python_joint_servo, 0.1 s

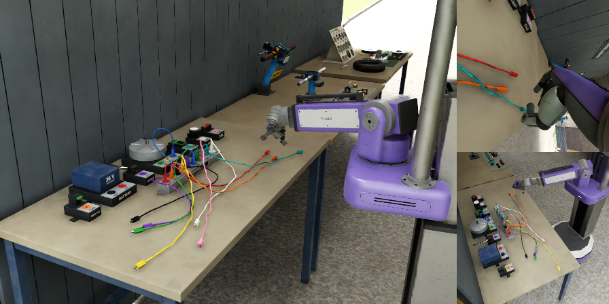R joints 34 76 14 -54 -48 31, 457 -435 92, -37 -45 -81, 67 -74 11, 11, tips 17 26 104, 17 69 105, 6 36 87, -9 31 79, -18 32 70. Torso joints 693. Base. Camera 88 1493 805, 28 -89 -37, -95 -30 1
arm.servo_j([0.598, 1.323, 0.014, -0.949, -0.839, 0.543])
arm.gripper.move(0.011)
arm.move_thumb(0.017, 0.026, 0.104)
arm.move_index(0.017, 0.069, 0.105)
arm.move_middle(0.006, 0.036, 0.087)
arm.move_ring(-0.009, 0.031, 0.079)
arm.move_little(-0.018, 0.032, 0.070)
torso.move(0.693)
base.move(0.000, 0.000, 0.000)

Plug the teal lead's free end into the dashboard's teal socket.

arm.servo_j([0.702, 1.287, 0.015, -1.046, -0.685, 0.438])
arm.move_ring(-0.009, 0.031, 0.078)
arm.move_little(-0.018, 0.033, 0.071)
